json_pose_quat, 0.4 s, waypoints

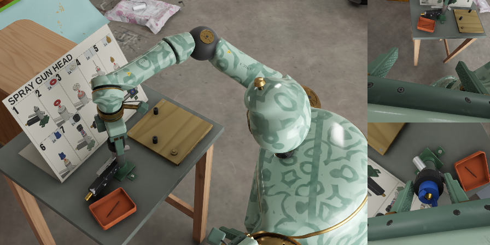R 603 -64 134, 0 0 -100, -61 80 0, 57. L 276 272 317, 61 -45 -65, -59 -80 -1, 110. Base. Camera 213 651 1125, 17 -64 -75, -96 -27 1
{"right": {"position": [0.603, -0.064, 0.134], "rotation": [0.001, 0.320, -0.948, -0.001], "gripper": 0.057}, "left": {"position": [0.276, 0.272, 0.317], "rotation": [0.128, 0.862, -0.286, 0.398], "gripper": 0.110}, "base": [0.000, 0.000, 0.000]}

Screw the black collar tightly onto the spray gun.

{"right": {"rotation": [0.002, 0.682, -0.732, -0.001]}}
